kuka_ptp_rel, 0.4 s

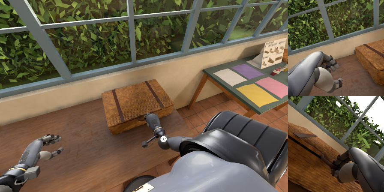R joints -20 40 -33 111 -69 -51 105, 423 -280 133, 63 -14 -76, 74 -17 65, 0, tips 16 41 123, 23 51 125, 5 46 123, -10 43 56, -22 42 51. L joints 47 71 -81 129 -3 -34 102, 471 171 282, 27 -45 -85, -94 8 -34, 30, tips 15 -24 124, 21 -70 126, 4 -69 125, -13 -70 122, -27 -72 109. Torso joints 881. Base. Head -35 48. Camera 116 -46 791, 55 -38 -74, -57 -82 0

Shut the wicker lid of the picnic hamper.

R: PTP_REL {A1 0.36, A2 -0.54, A3 -0.26, A4 -1.54, A5 -0.27, A6 0.55, A7 0.48}
L: PTP_REL {A1 0.07, A2 -0.10, A3 -0.03, A4 -0.06, A5 0.11, A6 -0.05, A7 -0.09}
L: GRIP(29.9)
